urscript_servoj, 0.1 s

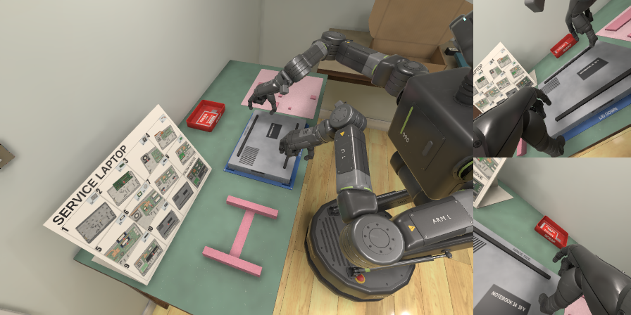R joints 97 63 -81 117 54 -87 76, 528 -303 92, 5 -1 -100, 92 -39 5, 47, tips 15 5 121, 15 91 123, 6 43 74, -10 41 65, -22 40 58. L joints 92 17 -77 118 50 -93 73, 442 -54 92, 5 -2 -100, -92 38 -5, 46, tips 15 -6 120, 14 -90 123, 6 -43 74, -10 -40 66, -21 -40 59. Torso joints 182. Base. Camera 637 473 697, 0 -66 -76, -100 3 -3
servoj([1.7013, 1.0960, -1.4218, 2.0481, 0.9346, -1.5128, 1.3326]) # right
rq_move(130) # right
set_thumb([0.015, 0.005, 0.121]) # right
set_index([0.015, 0.091, 0.123]) # right
set_middle([0.006, 0.043, 0.074]) # right
set_ring([-0.010, 0.041, 0.065]) # right
set_little([-0.022, 0.040, 0.058]) # right
servoj([1.6048, 0.2890, -1.3393, 2.0632, 0.8661, -1.6203, 1.2691]) # left
rq_move(134) # left
set_thumb([0.015, -0.006, 0.120]) # left
set_index([0.014, -0.090, 0.123]) # left
set_middle([0.006, -0.043, 0.074]) # left
set_ring([-0.010, -0.040, 0.066]) # left
set_little([-0.021, -0.040, 0.059]) # left
set_torso([0.182])
set_base([0.000, 0.000, 0.0000])

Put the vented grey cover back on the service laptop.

servoj([1.8077, 1.1150, -1.4091, 2.1857, 1.0340, -1.6386, 1.4001]) # right
rq_move(78) # right
set_thumb([0.016, -0.010, 0.124]) # right
set_index([0.015, 0.106, 0.124]) # right
set_middle([0.006, 0.043, 0.075]) # right
set_ring([-0.010, 0.040, 0.066]) # right
servoj([1.6760, 0.3084, -1.2737, 2.2015, 0.9820, -1.7333, 1.3556]) # left
rq_move(79) # left
set_thumb([0.017, 0.010, 0.124]) # left
set_index([0.015, -0.103, 0.125]) # left
set_little([-0.021, -0.039, 0.060]) # left
set_torso([0.181])
set_base([0.000, 0.000, -0.0002])
